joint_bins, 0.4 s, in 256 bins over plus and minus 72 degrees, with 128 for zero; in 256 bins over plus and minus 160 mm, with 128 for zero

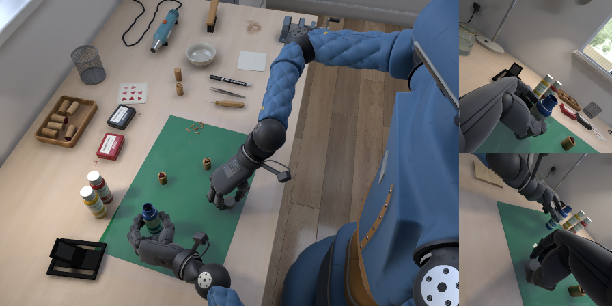R joints 83 24 -91 114 40 -68 59, 489 18 24, 0 0 -100, 80 60 0, 22, tips 17 26 123, 25 66 125, 6 65 125, -13 40 66. L joints 45 43 -57 104 -12 -29 146, 649 133 65, 47 -83 -30, -87 -49 0, 32, tips 17 -20 124, 25 -68 125, 6 -69 125, -13 -40 67. Torso joints 232. Camera 369 458 863, 15 -56 -81, -97 -25 -1

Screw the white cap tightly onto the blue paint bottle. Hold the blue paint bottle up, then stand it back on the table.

129 129 129 130 130 127 128 17 128 131 127 128 126 128 128 126 127 128 128 125 128 128 128 129 128 128 128 40 129 122 126 128 131 127 128 130 127 128 128 124 128
